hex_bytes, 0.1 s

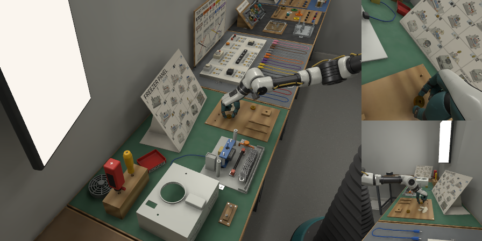R 203 912 1111, 0 100 0, -100 0 -6, 10, tips 15 28 124, 15 64 125, 7 44 69, -10 40 61, -21 40 55. Base. Camera 927, -2 64 76, 100 3 0

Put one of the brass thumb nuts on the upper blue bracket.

82081079880180282BFFF80080080080080080080080080080180D7F8800800800800800800
